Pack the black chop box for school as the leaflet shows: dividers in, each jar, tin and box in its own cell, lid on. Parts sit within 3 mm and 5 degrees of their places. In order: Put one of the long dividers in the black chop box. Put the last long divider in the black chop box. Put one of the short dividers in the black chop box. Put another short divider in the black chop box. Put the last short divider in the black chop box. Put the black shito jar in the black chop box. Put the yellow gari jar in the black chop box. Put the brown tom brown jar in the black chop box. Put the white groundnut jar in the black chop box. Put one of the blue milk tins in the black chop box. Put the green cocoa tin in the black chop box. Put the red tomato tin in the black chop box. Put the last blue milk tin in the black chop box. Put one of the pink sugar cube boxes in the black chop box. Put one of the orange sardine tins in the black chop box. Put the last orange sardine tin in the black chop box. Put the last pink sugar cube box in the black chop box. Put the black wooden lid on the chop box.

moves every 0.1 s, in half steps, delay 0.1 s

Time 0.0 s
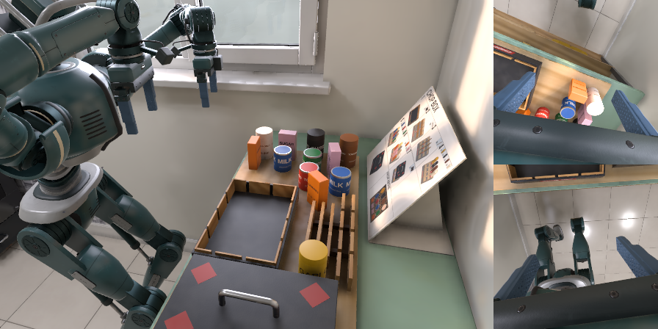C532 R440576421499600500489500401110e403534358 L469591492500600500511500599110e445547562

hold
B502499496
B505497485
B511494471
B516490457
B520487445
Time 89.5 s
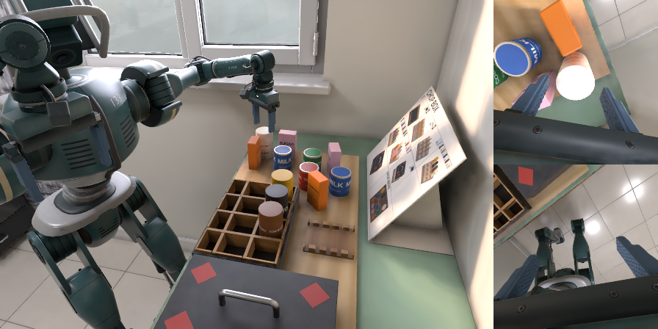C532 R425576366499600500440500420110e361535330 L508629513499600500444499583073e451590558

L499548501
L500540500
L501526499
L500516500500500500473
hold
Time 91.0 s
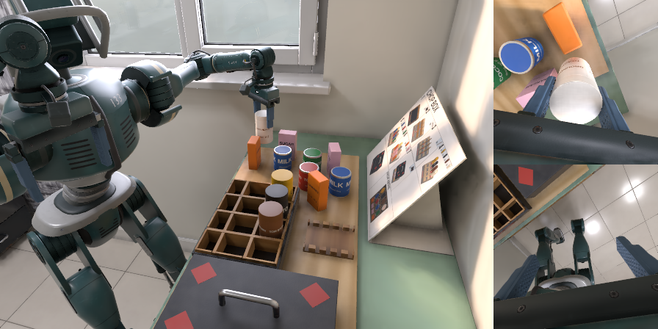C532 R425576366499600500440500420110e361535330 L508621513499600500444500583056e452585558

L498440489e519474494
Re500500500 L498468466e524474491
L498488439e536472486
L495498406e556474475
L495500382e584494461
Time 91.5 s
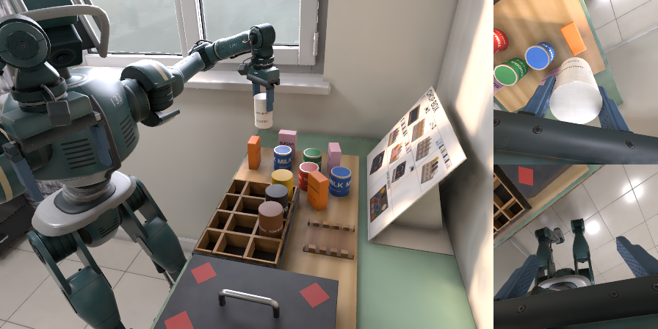C532 R425576366499600500440500420110e361535330 L507607506499600500443499582056e459577556

L492502371
L495500365
L494500367
L494498367
L494498367e591512386
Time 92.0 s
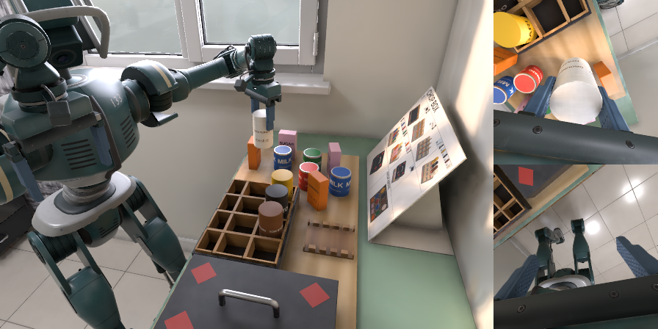C532 R425576366499600500440500420110e361535330 L506607472499600501444499583056e487581538

Re499498501 L494498367e571484388
Re499500501 L494498367e555462392
L494498367e542452390
L495498368e531452387
L495498368e521462385
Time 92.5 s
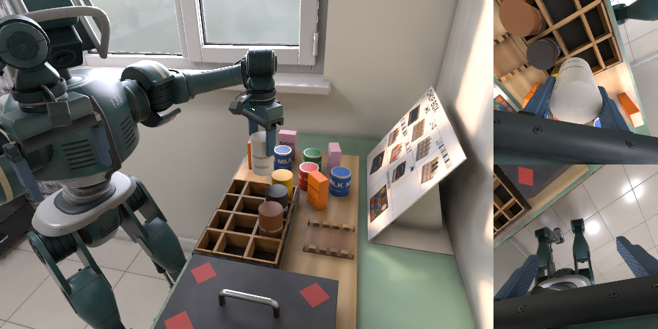C532 R425576366499600500440500420110e361535330 L505607437499600500443499582056e505577507

L495500365e510462382
L495500368497500497500e500468380
L498498377e492478385
L497502391
L499516419
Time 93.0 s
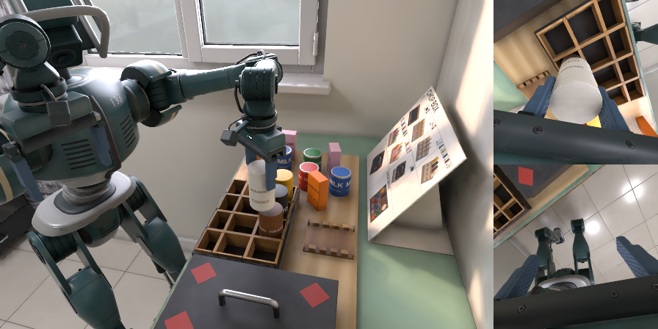C532 R425576366499600500440500420110e361534330 L503607402500600500443500582056e507568475

L499532449
L502556479
L503574494
L501568501
L499546501
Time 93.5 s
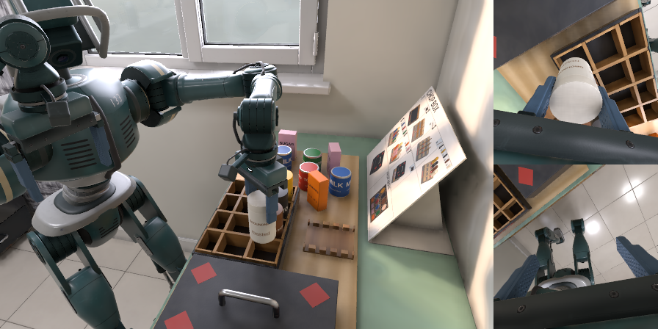C532 R425576366499600500440500420110e361535330 L503620390500600499444500583056e506574464

L500520500
hold
hold
hold
L500508500
L501520501501500501500
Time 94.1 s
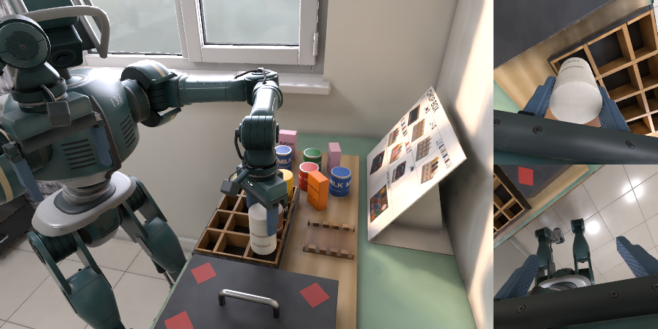C532 R425576366499600501440500420110e361535330 L503625390500600499444501583056e506576464

L501536501
L500546500
L500546500
L500538500
L500524500
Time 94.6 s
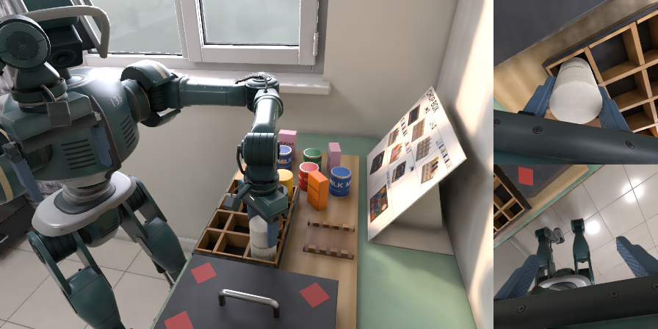C532 R425576366499600501440500420110e361535330 L503634390499600500444500583056e506580464

L500514500
L500506500
hold
hold
L500500500
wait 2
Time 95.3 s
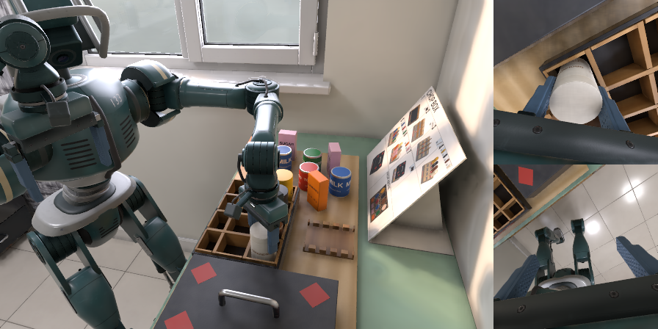C532 R425576366499600500440500420110e361535330 L503638390499600500444500583056e506582464

hold
L500500500500500500510
hold
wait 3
L500490500
L500478500
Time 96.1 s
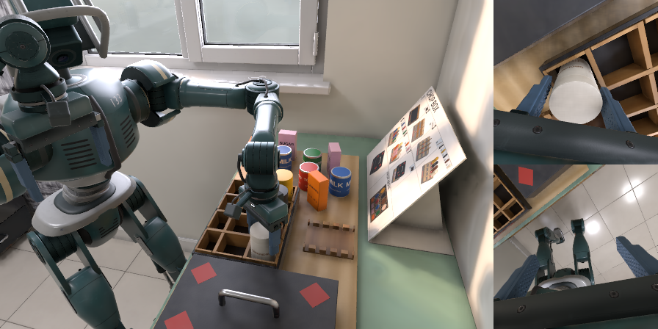C532 R425576366499600500440500420110e361535330 L503638390499600500444500583066e506582464

L500454500
L501434501
L503438503
L505458506500500500508
L518478519
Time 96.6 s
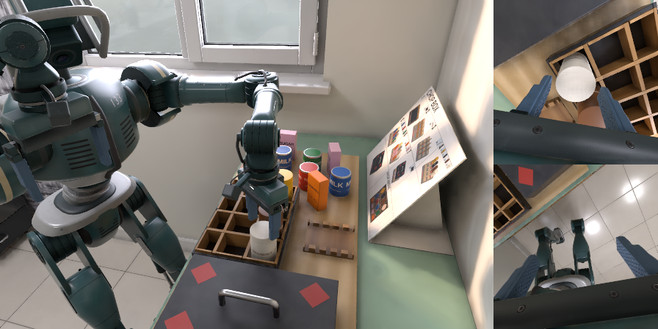C532 R425576366499600500440500420110e361535330 L503625390499600500444500583066e506577464

L533492538500502500500
L553498560
L571500579500504500500
L579502591
L580502592500504500500
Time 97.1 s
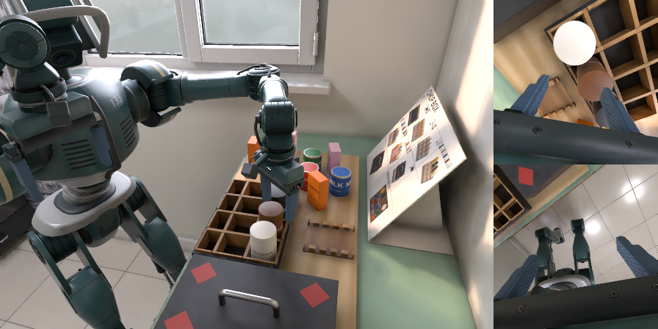C532 R425576366499600501440500420110e361535330 L514622402500600500445500583074e508576476

L581500594500504500500
L583500595500504500500
L584500594500504500500
L583500592
L583502595500502500500
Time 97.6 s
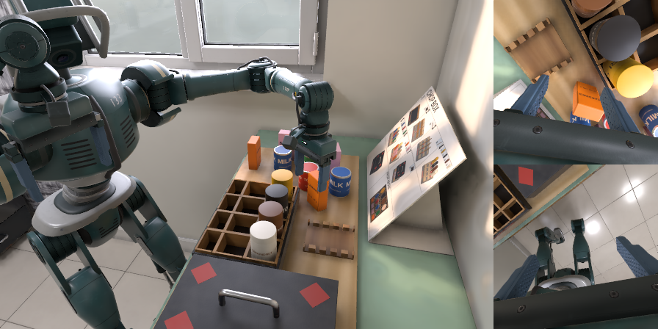C532 R425576366499600501440500420110e361535330 L536623427499600499448500586074e508578496

L581506594501504499500e491498538
L576522588501504499500e493498528
L568540576
L550548557
L531540537501502499500
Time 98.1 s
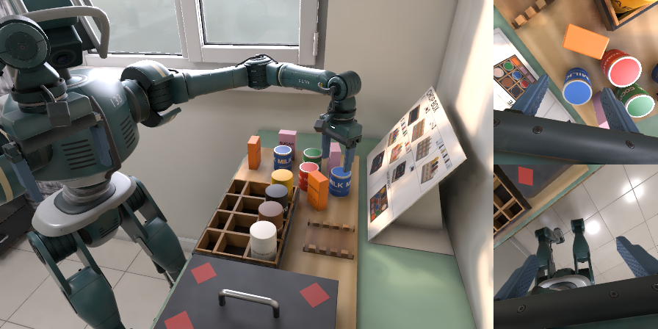C532 R425576366499600501440500420110e361535330 L556627451499600499450500587074e506578505

L516522518
hold
hold
L499500499
hold
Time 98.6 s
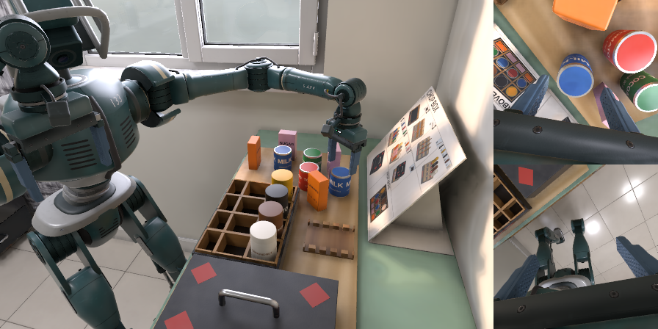C532 R425576366499600500440500420110e361535330 L560633456500600500451500587074e506580506

hold
L500512500
L501526499
L500540500
L499546499
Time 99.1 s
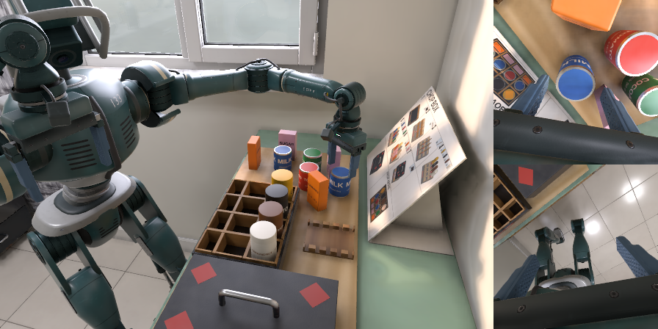C532 R425576366499600500440500420110e361535330 L560636456500600500451500587074e506581506

L500536500
L500524500500500500473
L500510500
hold
hold
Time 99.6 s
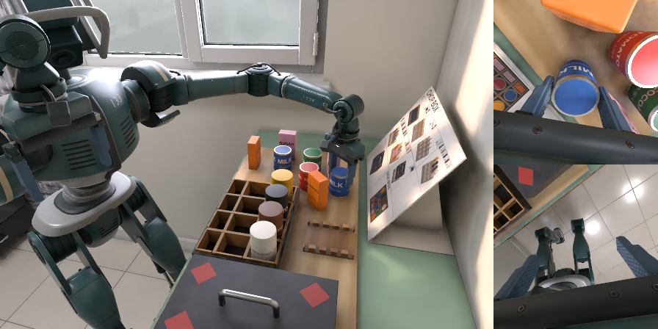C532 R425576366499600500440500420110e361535330 L560643456499600500451500587058e506584506

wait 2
L500498500
L500486500
L500468500
L500440500
L499416499
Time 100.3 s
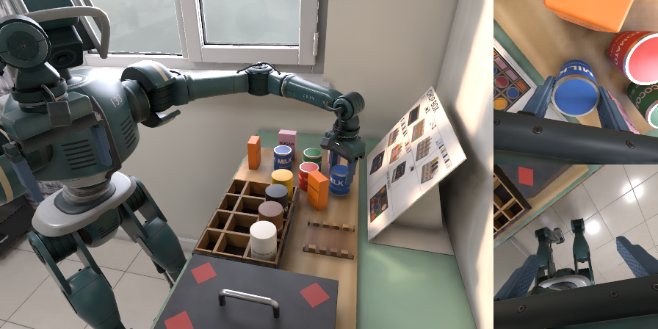C532 R425576366499600500440500420110e361535330 L560639456499600500451500587057e506582506

L492400494
L479394486
L456396473
L435404459
L417424449
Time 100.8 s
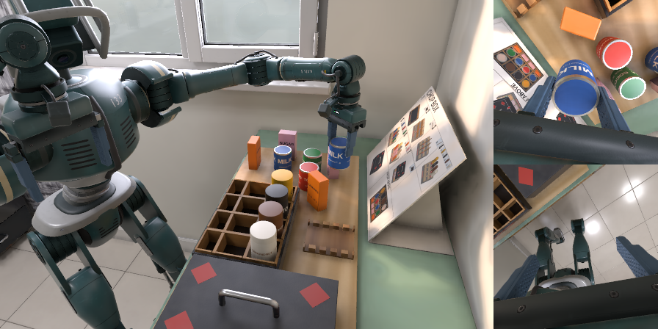C532 R425576366499600500440500420110e361535330 L556615453500600500451500587057e505575506

L403448440
L396474435499500501500e500482492
L395490434
L392498434
L391500432
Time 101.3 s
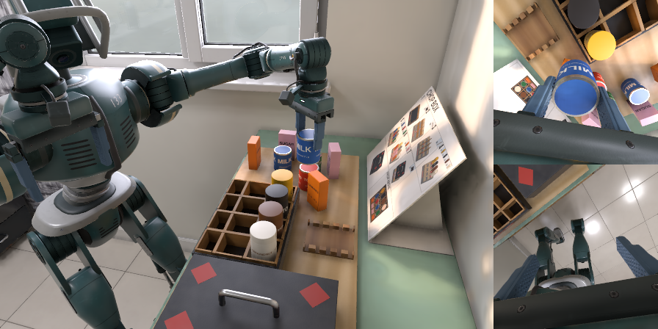C532 R425576366499600500440500420110e361535330 L531603437500600499451501587057e505570504

L391502432
L391504432
L396512435
L403524440
L424548453e505508452
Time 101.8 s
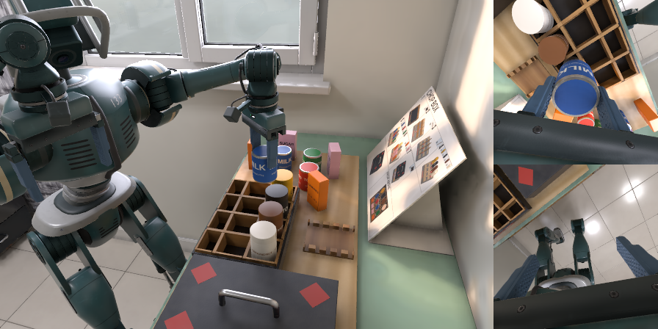C532 R425576366499600500440500420110e361535330 L500605418500600499451501587057e508569488

L446574468e504518469
L471588483
L488586492
L497566497
L500542500
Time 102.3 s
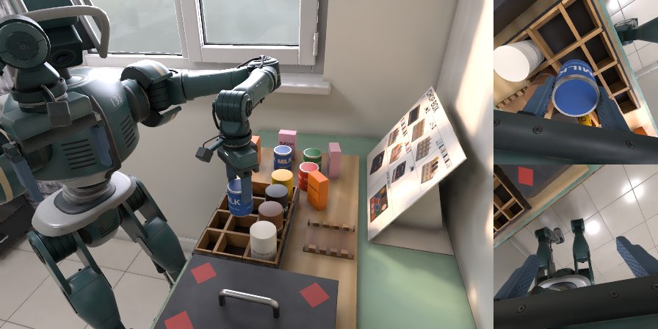C532 R425576366499600500440500420110e361535330 L490623412500600499451500587057e509574484

L500518500
hold
hold
hold
L501508501
L501520501501500499500
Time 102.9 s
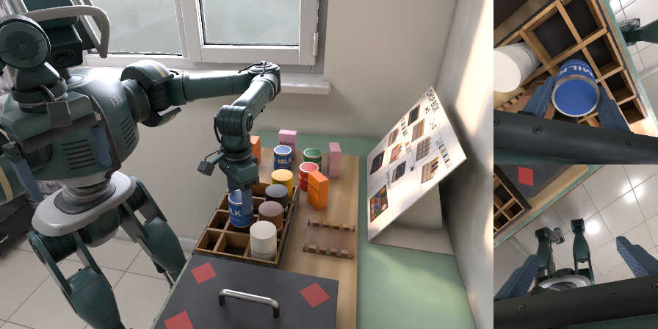C532 R425576366499600501440500420110e361535330 L490628412500600499451501587057e509577484

L500536500
L499544499
L500544500
L501536501
L500526500
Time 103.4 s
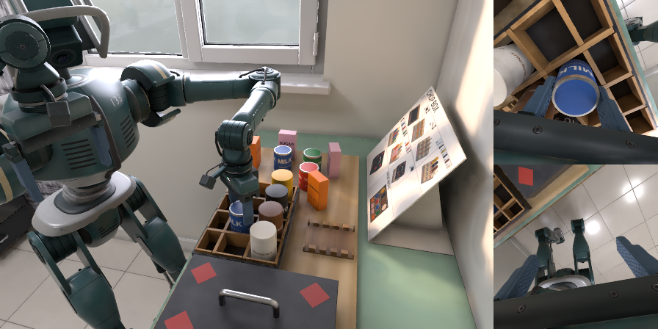C532 R425576366499600501440500420110e361535330 L490639412500600500451500587057e509582484

L500514500
L500506500
hold
hold
L500498500
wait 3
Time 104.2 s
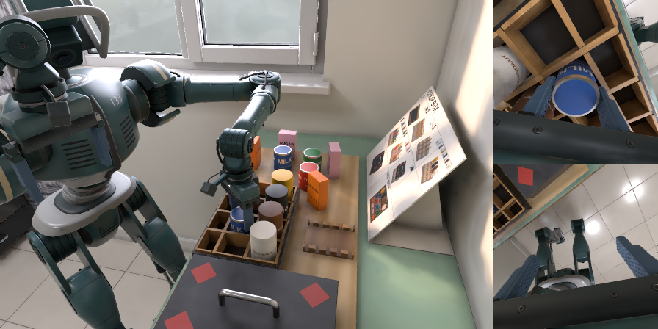C532 R425576366499600501440500420110e361535330 L490641412500600500451500587057e509583484

L500500500500500500510
hold
hold
hold
L500496500
L500484500
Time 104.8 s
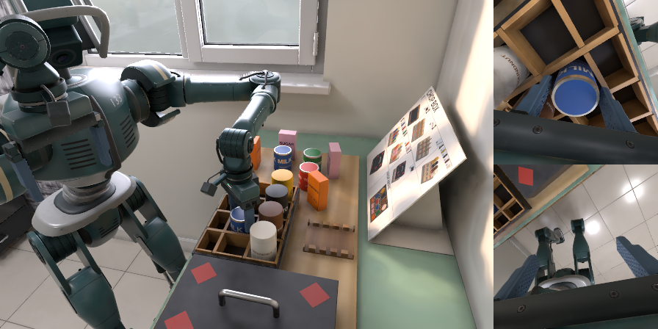C532 R425576366499600500440500420110e361535330 L490641412500600500451500587067e509583484

L500464500
L500436500
L501422501500500500507
L503432506
L511452515
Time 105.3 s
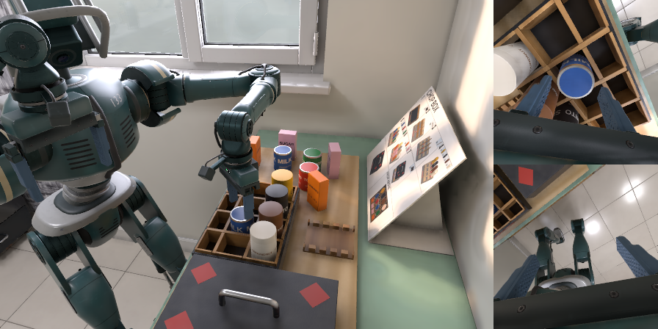C532 R425576366499600500440500420110e361535330 L490629412500600500451500587068e509578484

L527476532
L543492555
L559500579
L570500593
L575500599e473506604
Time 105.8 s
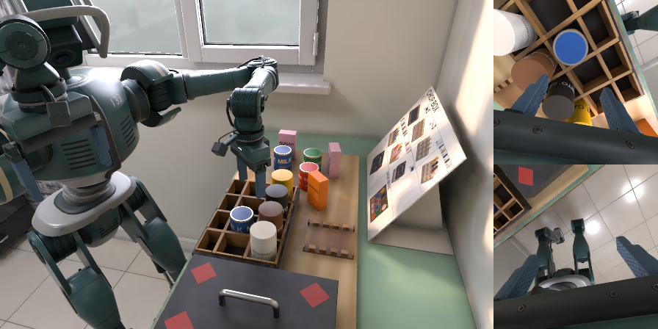C532 R425576366499600501440500420110e361535330 L499623423500600500451500587074e508577497

L575500599500500500500e467502599
L577502601e464504585
L577500603e462504576
L577500601
L578500602
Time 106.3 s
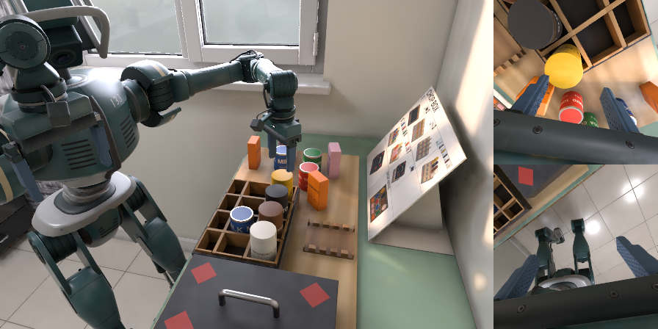C532 R425576366499600501440500420110e361535330 L519623450500600499451501587074e499578522

L577504601
L575512599
L569532589500500500500
L557546573
L539544551
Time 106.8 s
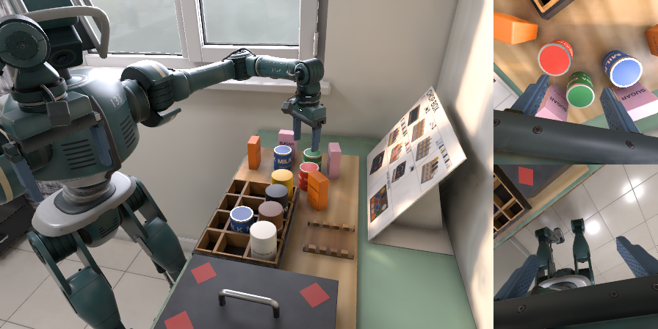C532 R425576366499600501440500420110e361535330 L539626477499600499451500587074e491580533

L522532529
L508516512
L503504503
hold
hold
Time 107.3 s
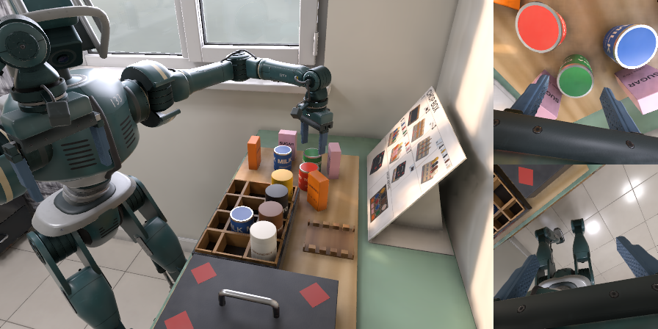C532 R425576366499600501440500420110e361535330 L545633485499600499451500587074e490581535

hold
hold
L500500497
hold
L499500499
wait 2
L501512501
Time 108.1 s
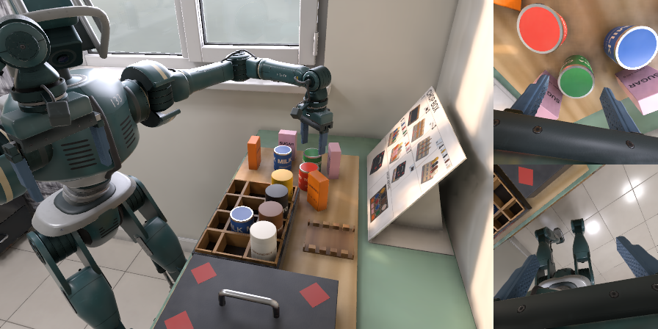C532 R425576366499600500440500420110e361535330 L544633484500600499451500587074e490581535

L500528503
L500540503
L500544500501500499500
L500536500
L500524500500500500473
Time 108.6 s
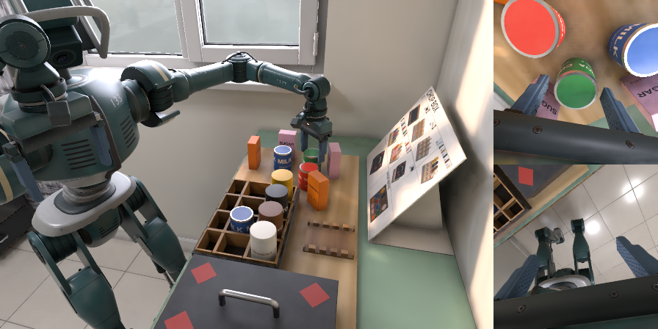C532 R425576366499600500440500420110e361535330 L544642484500600500451500587074e490582535

L500510500
L500504500
hold
hold
hold
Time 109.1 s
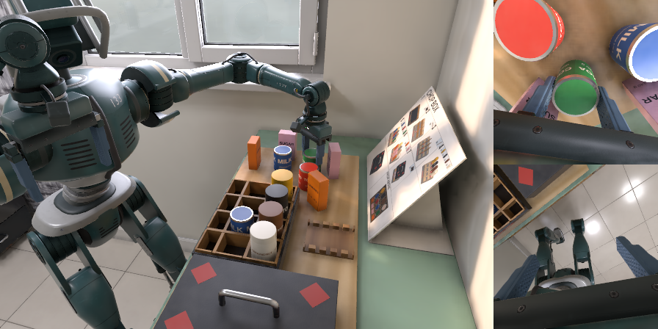C532 R425576366499600500440500420110e361535330 L545643484500600500451500587057e490583535

L500498500
L500486500
L500468500
L500438500
L499412499
L492398488
